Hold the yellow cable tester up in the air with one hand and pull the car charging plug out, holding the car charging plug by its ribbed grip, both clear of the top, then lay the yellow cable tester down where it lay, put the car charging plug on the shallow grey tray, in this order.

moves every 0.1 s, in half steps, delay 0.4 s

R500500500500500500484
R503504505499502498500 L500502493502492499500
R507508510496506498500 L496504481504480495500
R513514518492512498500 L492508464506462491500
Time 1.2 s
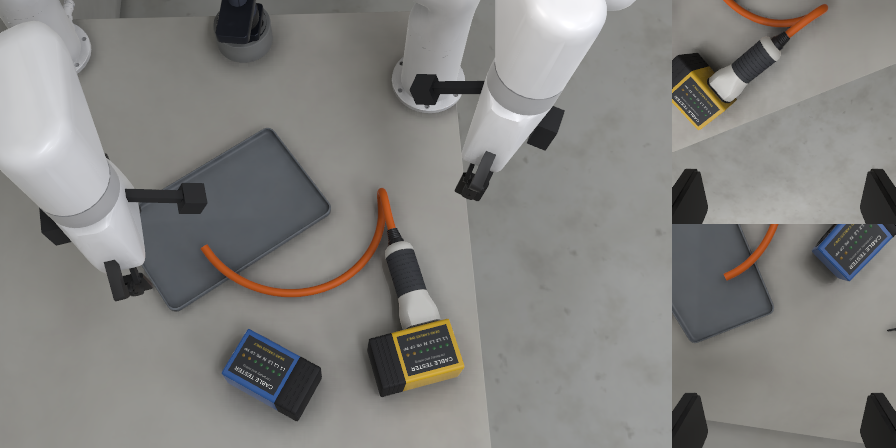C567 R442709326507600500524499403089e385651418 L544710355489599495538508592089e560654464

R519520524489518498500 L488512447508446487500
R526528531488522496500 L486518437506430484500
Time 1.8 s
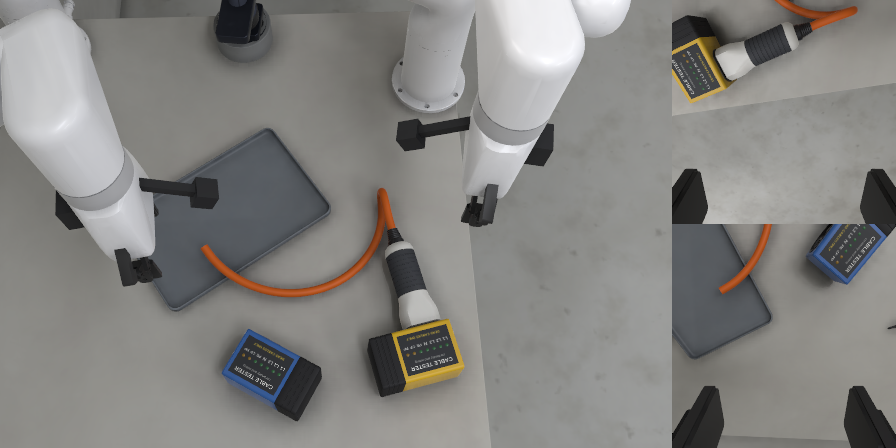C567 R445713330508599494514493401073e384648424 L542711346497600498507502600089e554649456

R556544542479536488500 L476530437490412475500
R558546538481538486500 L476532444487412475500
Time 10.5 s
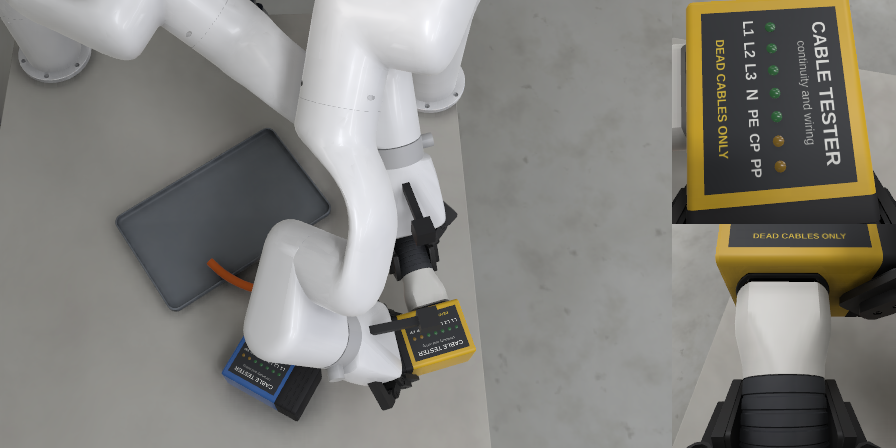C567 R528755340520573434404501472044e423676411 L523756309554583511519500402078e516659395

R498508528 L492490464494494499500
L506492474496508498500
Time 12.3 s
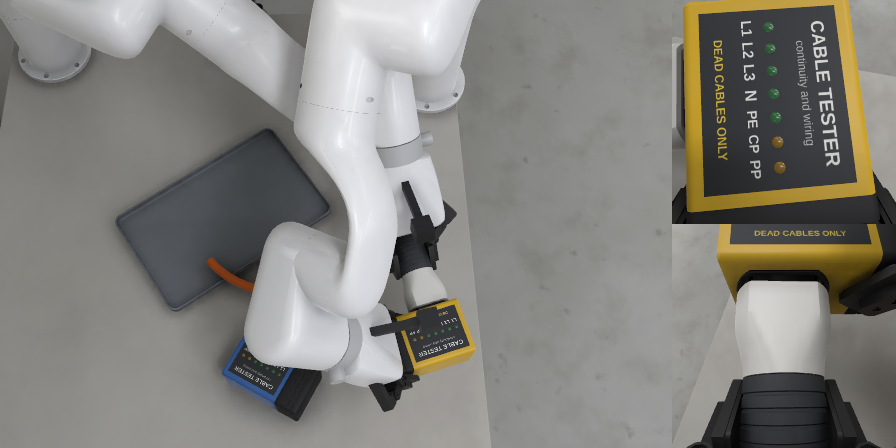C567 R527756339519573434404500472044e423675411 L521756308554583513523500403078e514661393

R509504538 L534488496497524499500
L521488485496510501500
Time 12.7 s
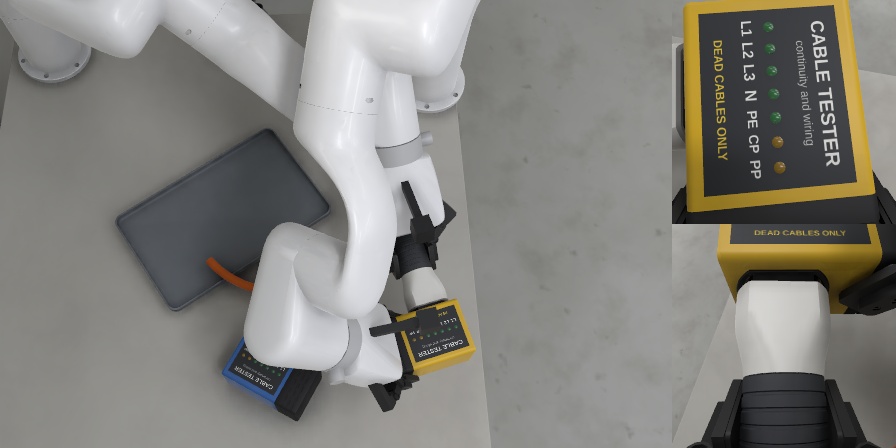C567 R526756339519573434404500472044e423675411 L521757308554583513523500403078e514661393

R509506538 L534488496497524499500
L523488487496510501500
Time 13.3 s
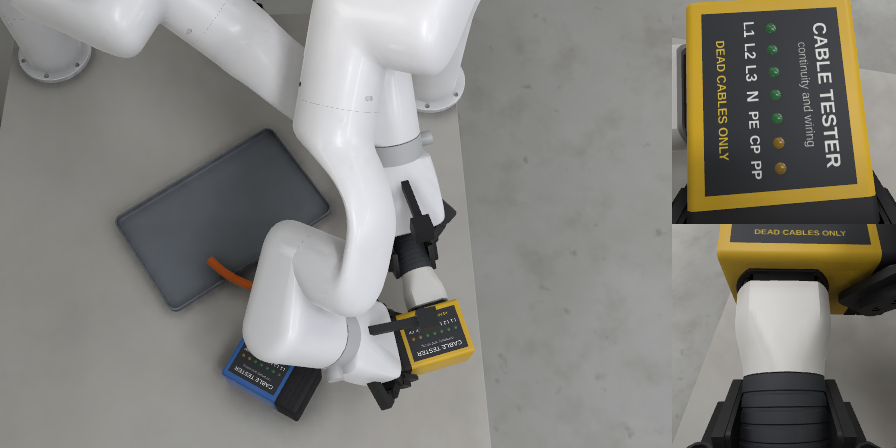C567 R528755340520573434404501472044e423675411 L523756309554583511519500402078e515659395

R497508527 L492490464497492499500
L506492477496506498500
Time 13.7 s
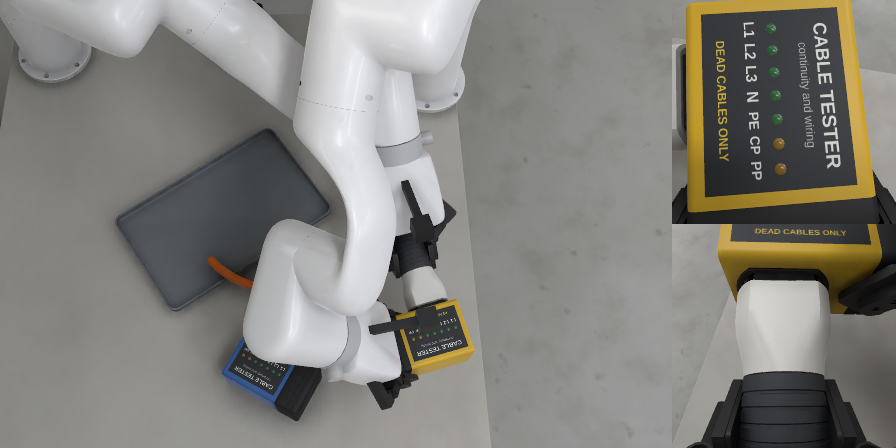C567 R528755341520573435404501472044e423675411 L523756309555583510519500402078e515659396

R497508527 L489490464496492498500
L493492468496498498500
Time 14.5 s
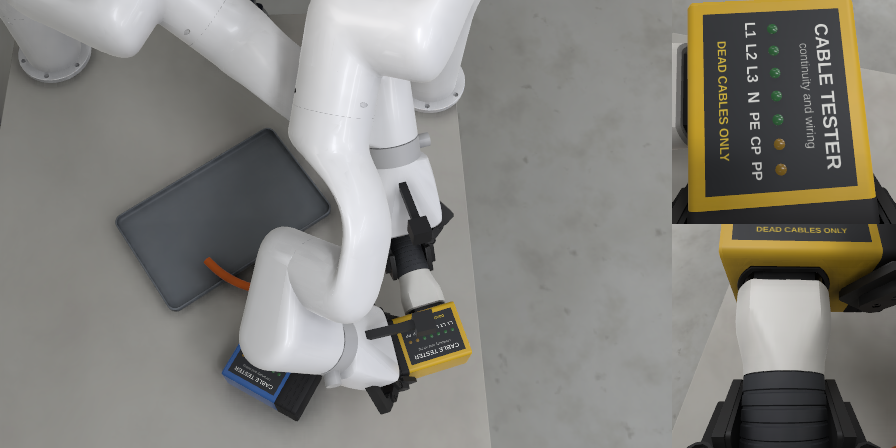C567 R527756340518573434404500473044e423675411 L521757308555583513522500402077e514661394

R503506532 L505490475497504499500
L493488468497494499500
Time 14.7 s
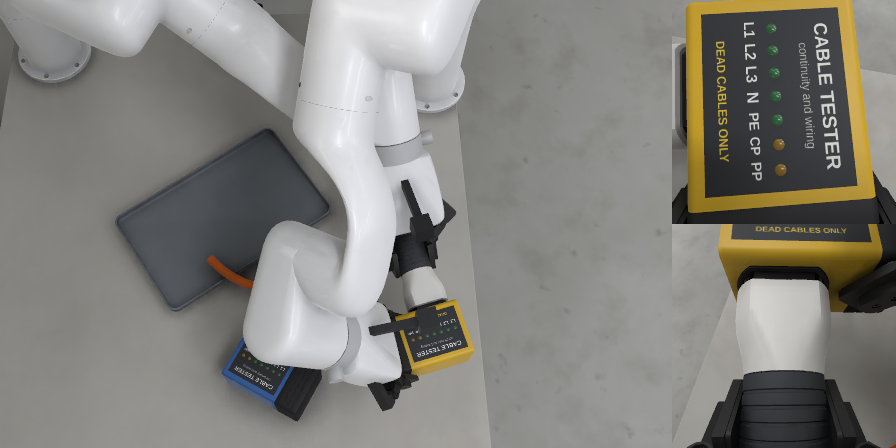C567 R527756340519573434404500473044e423675411 L522756308554583512521500402077e514660395

R503506537 L500488476496502498500
L527488493494522499500
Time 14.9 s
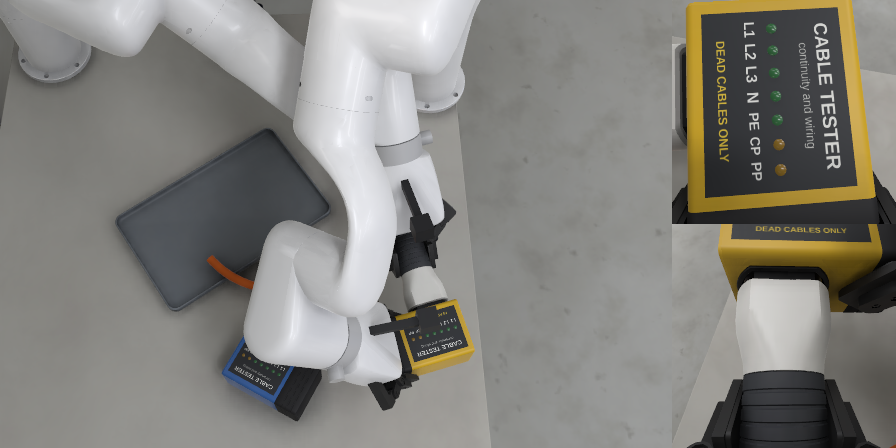C567 R527756340519573434404500472044e423675411 L522756309554583512521500402077e515660395

R514504544 L531488496496520501500
L504488471497498499500
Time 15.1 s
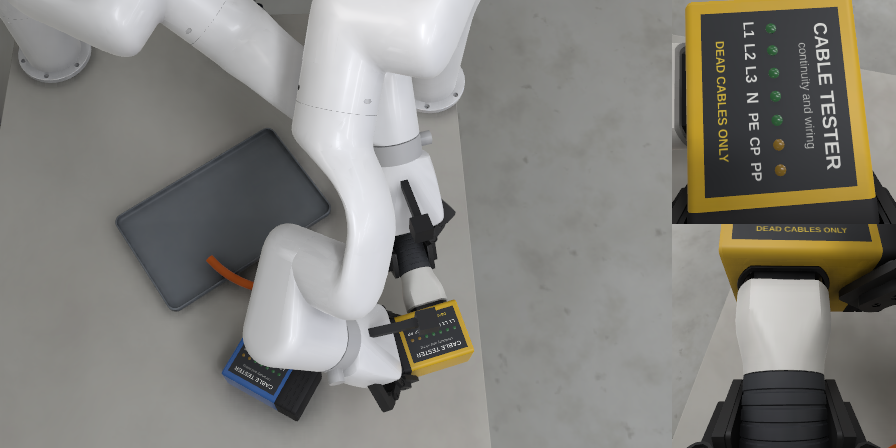C567 R526756340518573434404500473044e423675411 L521757308554583513523500403077e514660394

L495490465496498498500
L523490487496520498500
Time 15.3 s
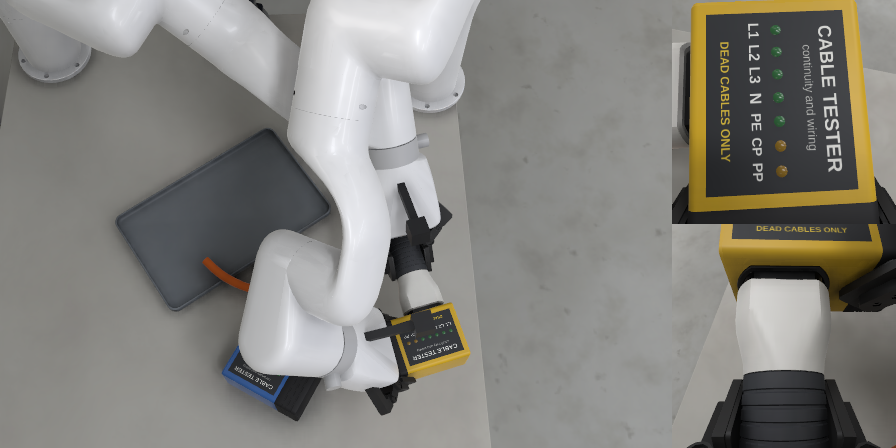C567 R526756340518573434404500473044e422675411 L521757308554583513523500403077e513662393

R514504544 L530486494
L502488472496498501500
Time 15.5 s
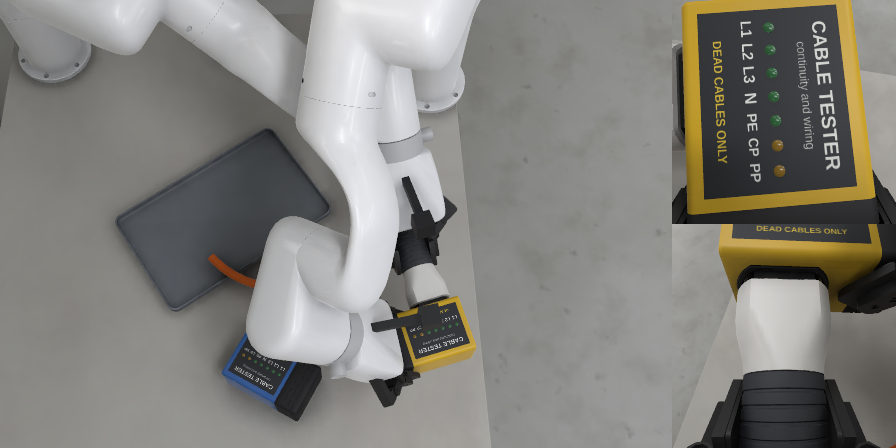C567 R527755341519573434404500472044e423675411 L522756309554583512521500402078e515659395

hold
R505506535 L523490487496518498500
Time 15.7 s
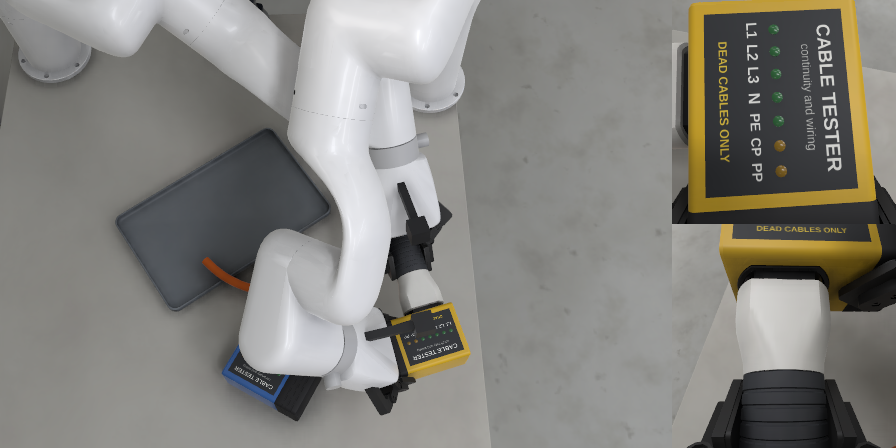C567 R526756340518573434404500473044e422674411 L521757308554583513523500403077e513661393

hold
R506506537 L503488473496498498500
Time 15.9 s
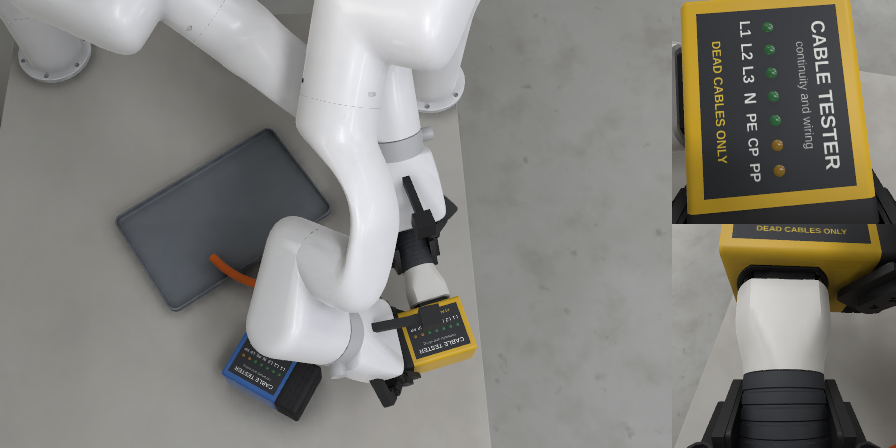C567 R527755341519573434404500472044e423675412 L522756309554583511521500402078e515659395

L493490466497496499500
R504508534 L523490487497518499500
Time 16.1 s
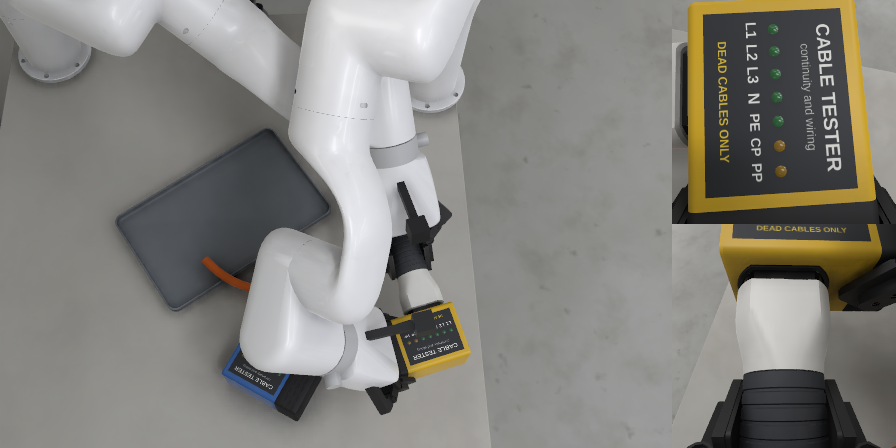C567 R526756340519573434404500473044e422674411 L521757308554583513523500403077e513661393

L532486493
R505508535 L502488472494498499500
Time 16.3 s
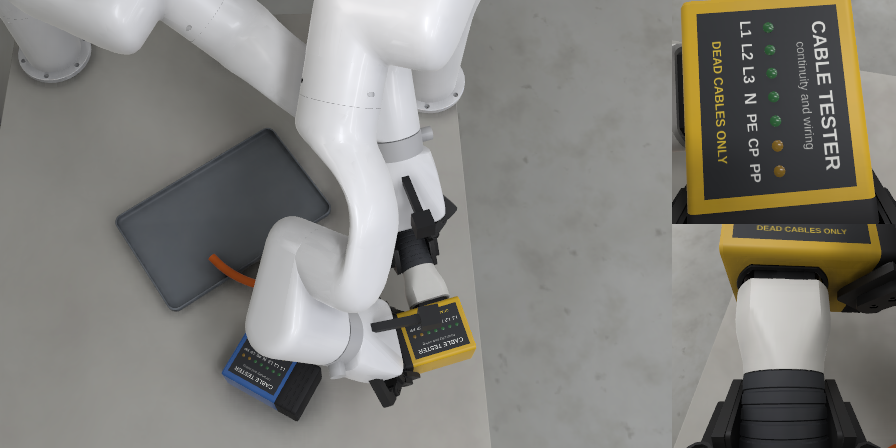C567 R527755341519573434404500472044e423674412 L522756309554583512521500402078e515659395

L493490466496498498500
R505508535 L524490489496520498500
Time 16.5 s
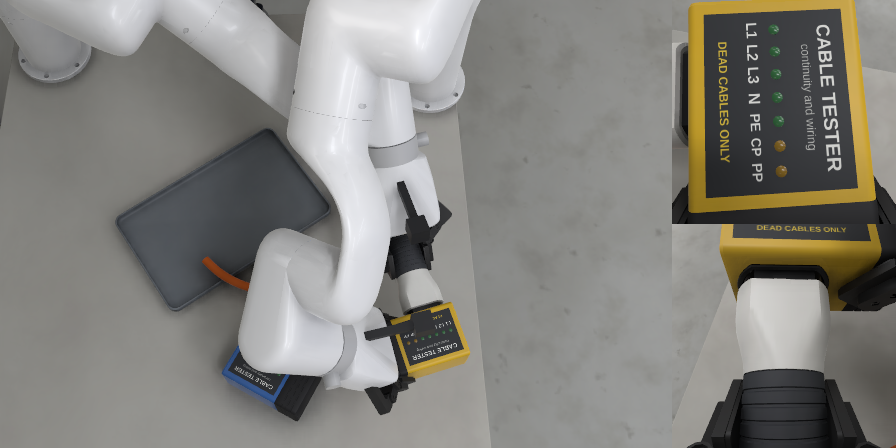C567 R526756340518573434404500473044e422674411 L521757308554583513523500403077e513661393

L530486494496520498500
R505506535 L502488472497498499500
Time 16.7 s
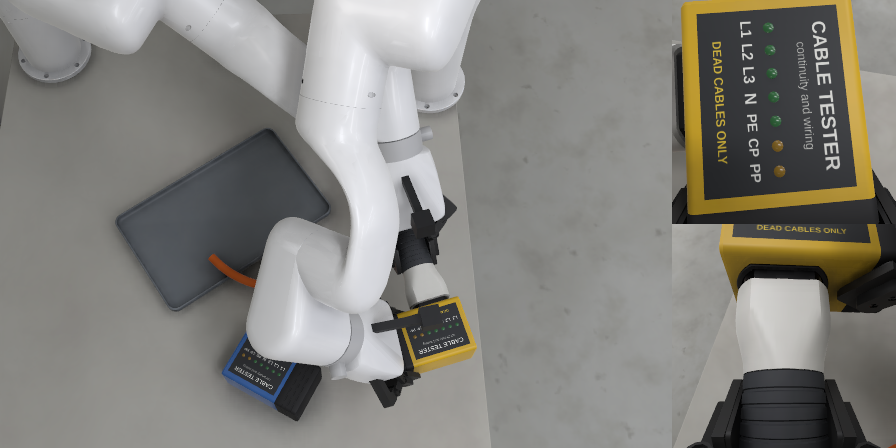C567 R527755341520573434404500472044e423674412 L522756309554583512521500402078e515659395

L493490466497498499500
R505508535 L524490489496518498500
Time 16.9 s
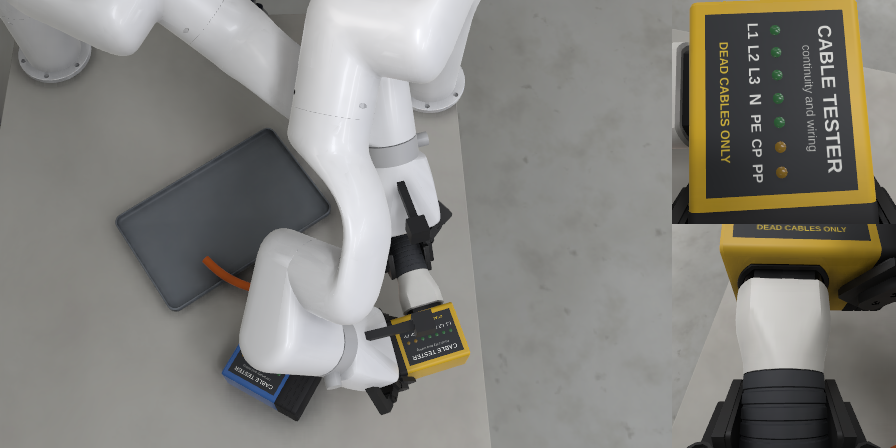C567 R526756340518573434404500473044e422674411 L521757308554583513523500403077e513661393

L530488494
R505508535 L501488470497498499500
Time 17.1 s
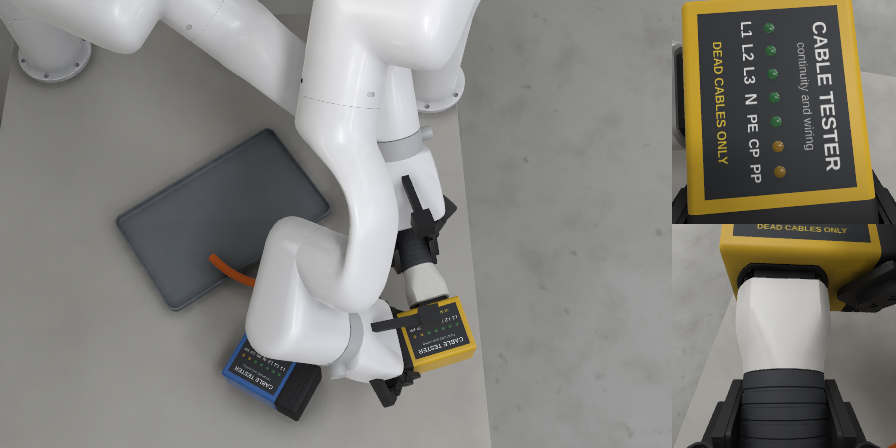C567 R527755341519573434404500472044e423674412 L522756309554583512521500402078e515659395

L493490466497496499500
R505508535 L523490487496518498500
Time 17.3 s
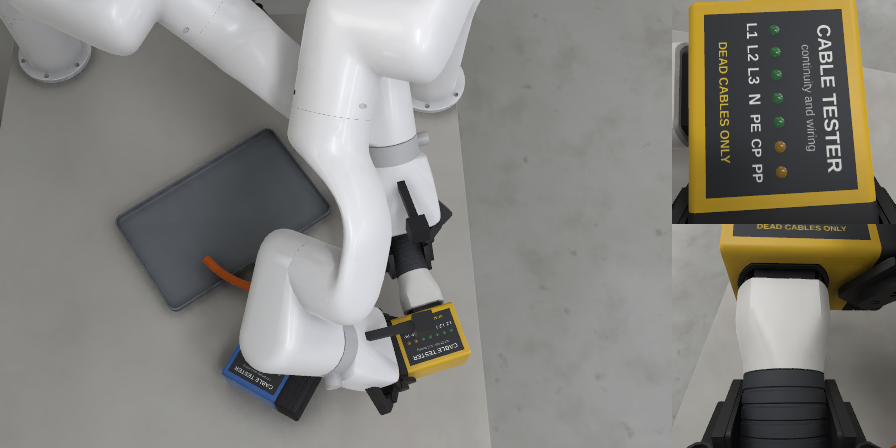C567 R526756340518573434404500473044e422674411 L521757308554583513523500403077e513661393

hold
R505506535 L501488470494500499500
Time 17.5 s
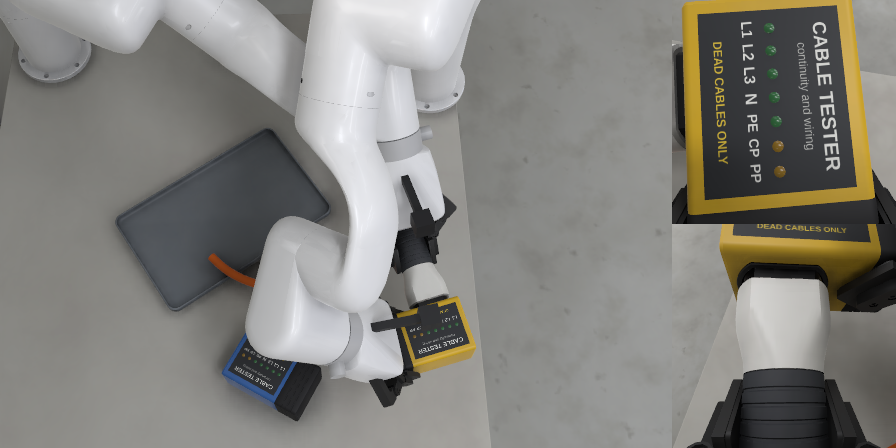C567 R527755341519573434404500472044e423674412 L522756309554583512521500402078e515659396

L493490466
R503508537 L523490487497520499500
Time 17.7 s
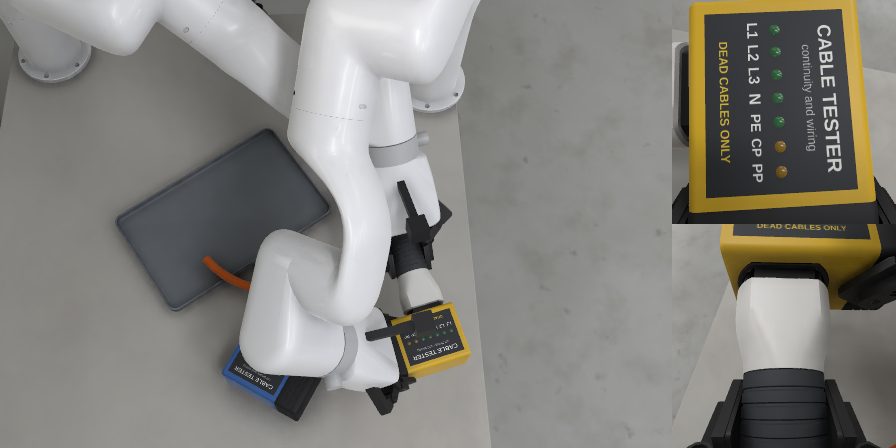C567 R526756340518573434404500473044e422674411 L521757308554583513523500403077e513661393

L530486494497520499500
R505506535 L502488472497498499500
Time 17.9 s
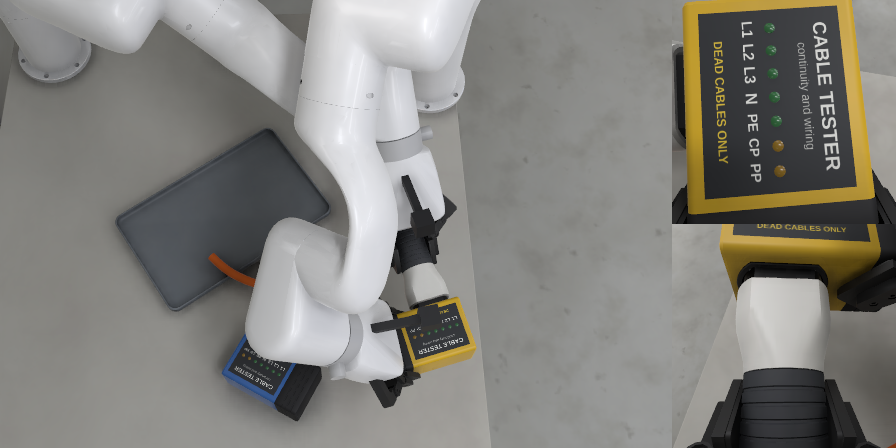C567 R527755341519573434404500472044e423674412 L522756309554583512521500402078e515659395

L494490467496496498500
R505508535 L524490489496520498500
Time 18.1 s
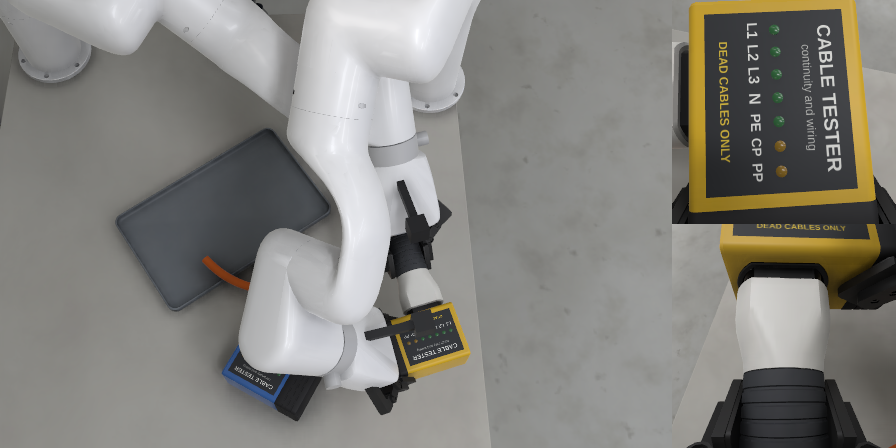C567 R526756340518573434404500473044e422674411 L521757308554583513523500403077e513661393

L530486494494520499500
R505508535 L501488470496498501500
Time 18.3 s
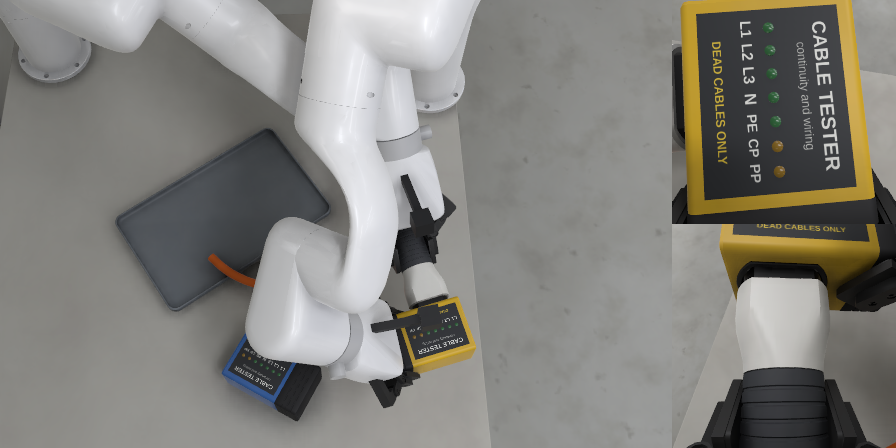C567 R527755341519573434404500472044e423674412 L522756309554583512521500402078e515659395

L493490466497496499500
R505508535 L523490487496518498500
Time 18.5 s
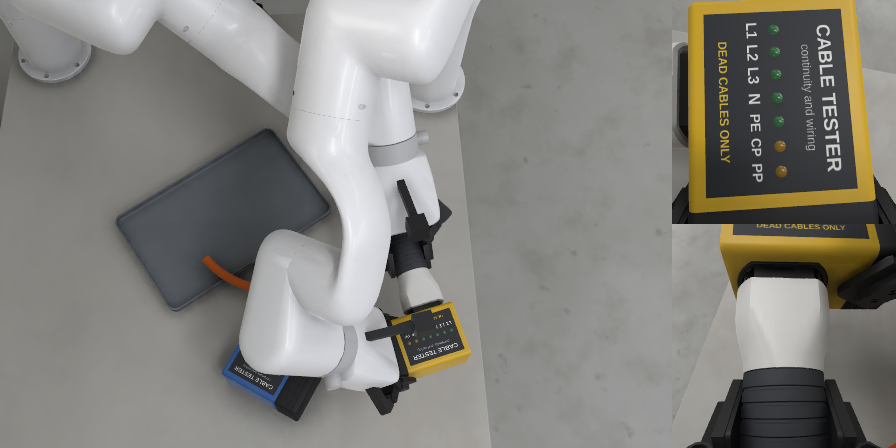C567 R526756340518573434404500473044e422674411 L521757308554583513523500403077e513662393

L530486494
R505506535 L502488472497498499500
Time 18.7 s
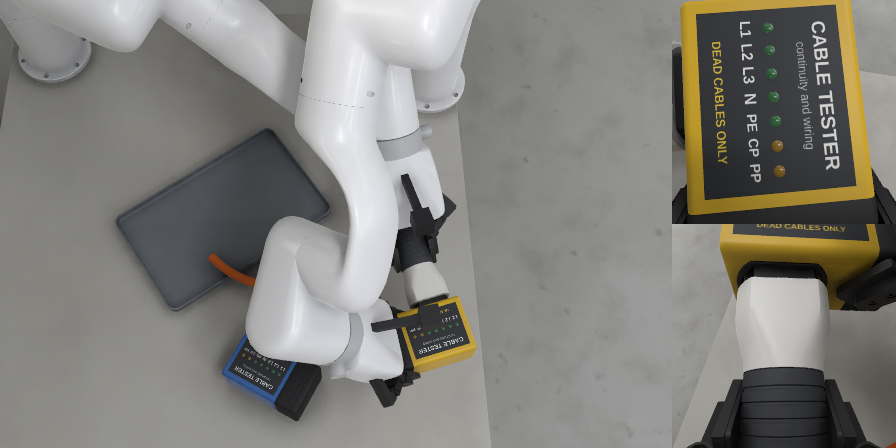C567 R527755342519573434404500472044e423674412 L522756309554583512521500402078e515659396

L493490466497496499500
R505508535 L524490489496520498500
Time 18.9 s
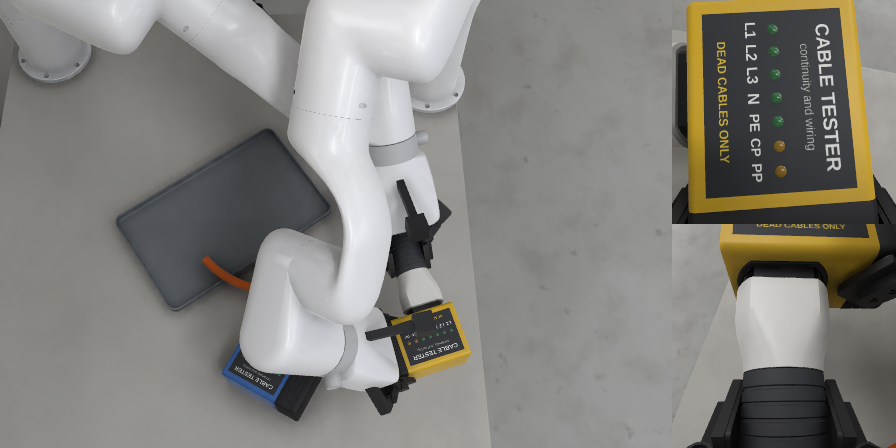C567 R526756340518573434404500473044e422674411 L521757308554583513523500403077e513661393

R512506543 L530486494494520499500
L502488472496498498500
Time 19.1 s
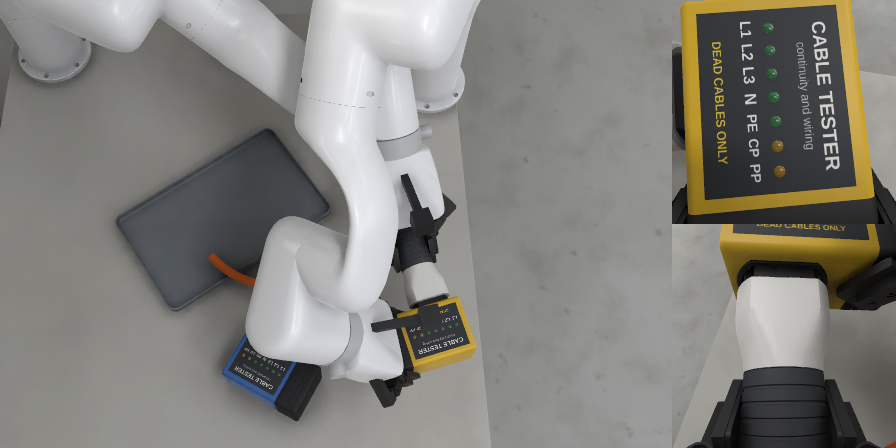C567 R527755342519573434404500472044e423674412 L522756309554583512521500402078e515659396

L493490466497496499500
L521490488497518499500
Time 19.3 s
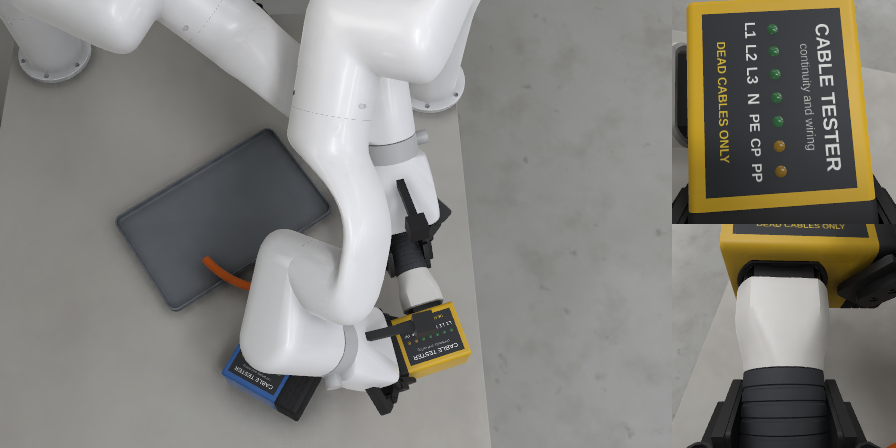C567 R526756341518573434404500473044e422674412 L521757308554583513523500403077e513661393

R514504544
L501488473496498498500
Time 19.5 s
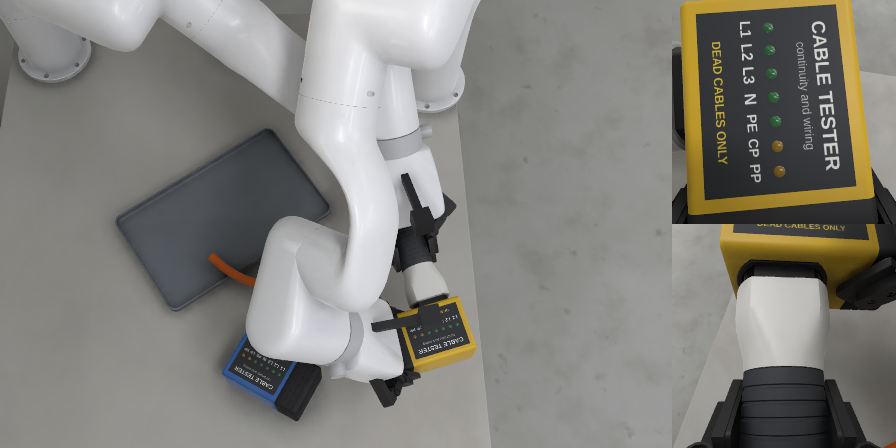C567 R527755342519573434404500472044e423674412 L522756309554583512521500402078e515659396

L493490466496496498500
R504508534 L523490487496518498500
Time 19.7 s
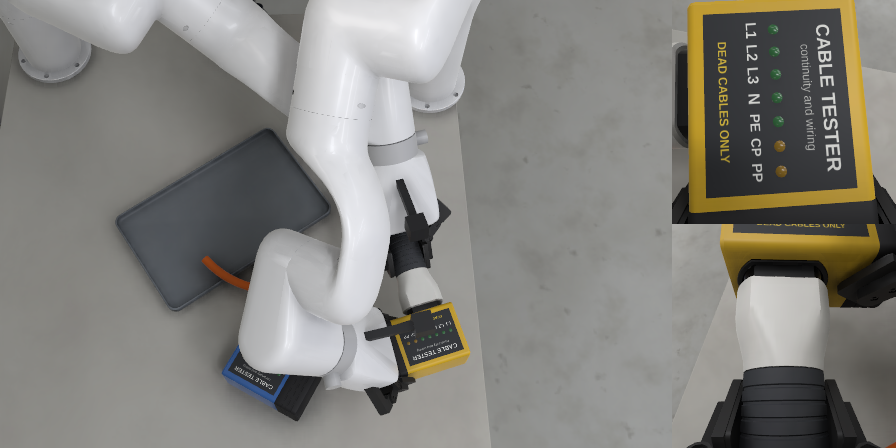C567 R526756341518573434404500473044e422674412 L521757308554583513523500403077e513661393

L530486494
R505506535 L500488471497498499500
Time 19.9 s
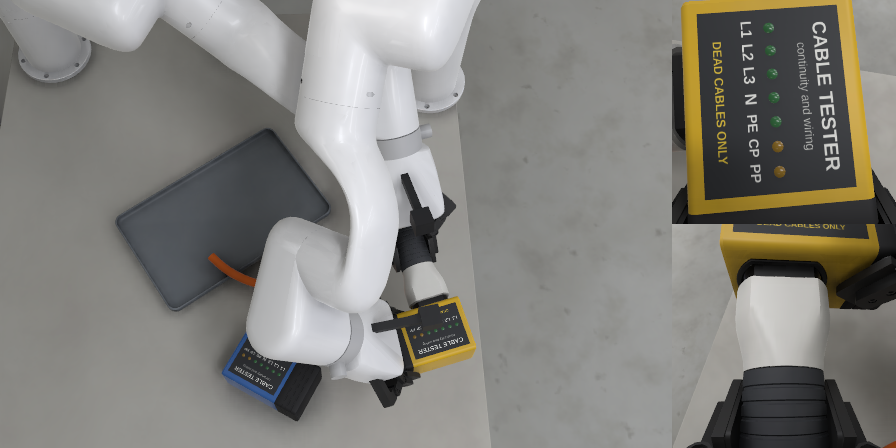C567 R527755342519573434404500472044e423674412 L522756309554583512521500402078e515659395

R498510528 L492492467497496499500
L521490488497518499500
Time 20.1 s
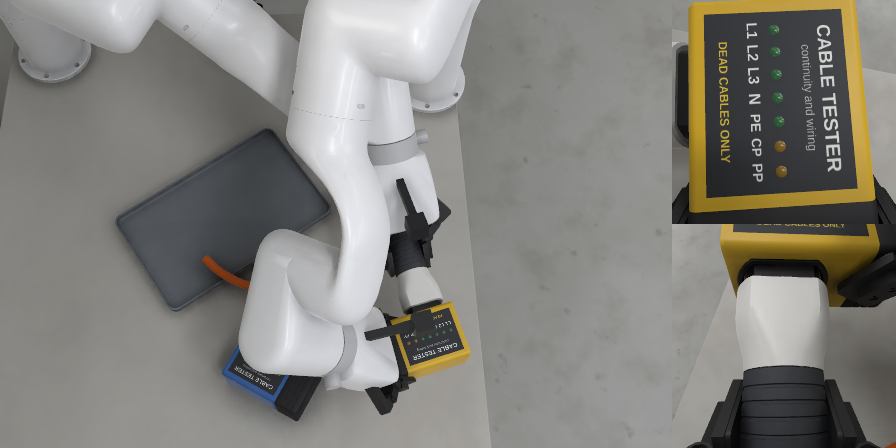C567 R526756341518573434404500473044e422674412 L521757308554583513524500403077e513662393

R514502541 L528486495496518501500
L501488473494496499500
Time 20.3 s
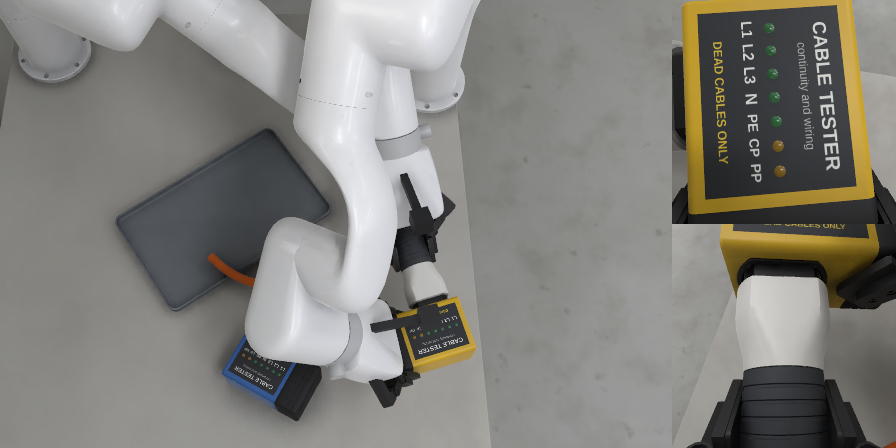C567 R527755342519573434404500472044e422674412 L522756309554583512521500402078e514659395

L484492463496492498500
R504508534 L500492478497506499500
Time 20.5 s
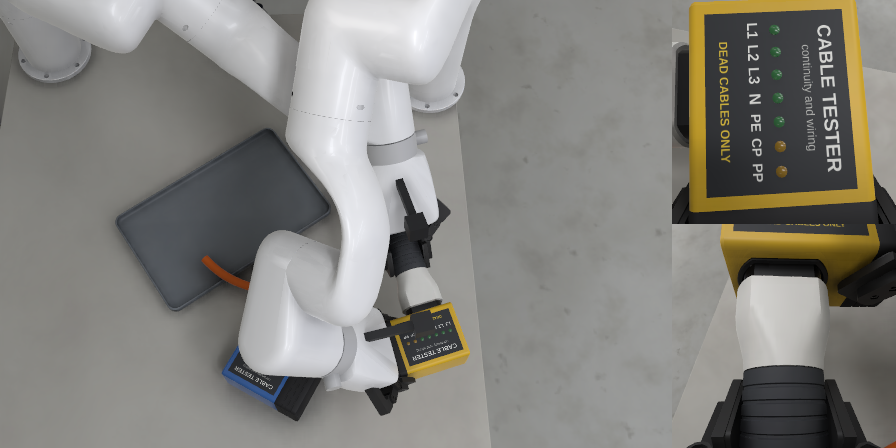C567 R525756341518573434404500473044e422674412 L521757308554583514524500403077e513662393

R515502543 L518486490497512499500
hold
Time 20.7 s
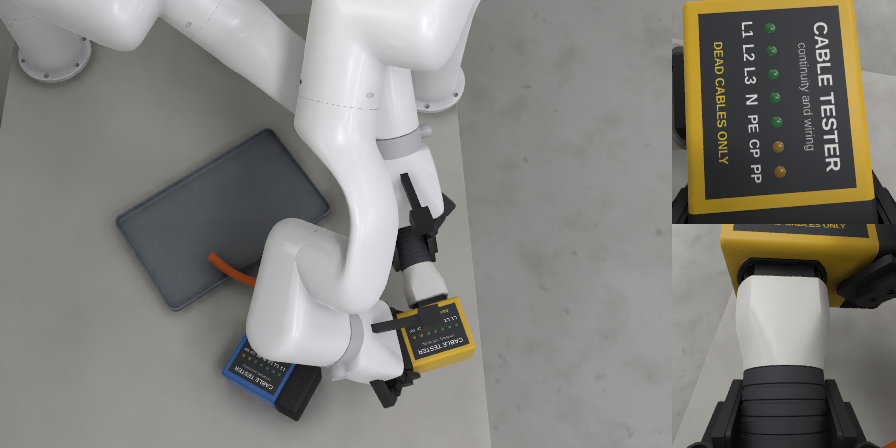C567 R527755342519573434404500472044e423674412 L522756309554583512522500402077e514659395

L512490482
R506506533
